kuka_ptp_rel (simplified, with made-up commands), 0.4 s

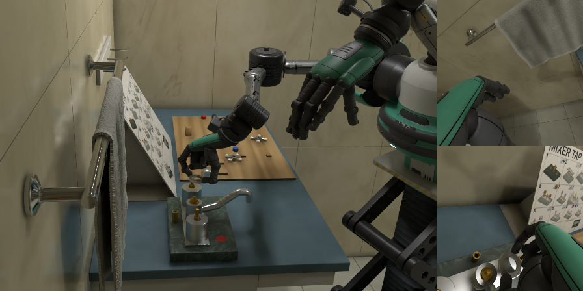R joints 98 33 -93 91 52 -99 126, 607 -163 127, 18 8 -98, 42 -91 0, 20, tips 17 22 107, 17 70 107, 6 45 63, -10 42 56, -22 42 51. L joints 99 40 -45 93 62 -108 37, 561 206 402, 0 0 -100, -100 0 0, 96, tips 15 12 123, 21 -106 124, 4 -106 125, -13 -107 122, -28 -104 102. Torso joints 211. Base. Camera 1053 780 669, -43 -81 -39, -89 45 5

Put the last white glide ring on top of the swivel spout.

R: PTP_REL {A1 -1.66, A2 -3.77, A3 -0.17, A4 -4.55, A5 -1.20, A6 1.25, A7 0.09}
R: GRIP(5.0)
L: PTP_REL {A1 -0.06, A2 0.07, A3 0.03, A4 0.04, A5 0.02, A6 0.03, A7 -0.02}
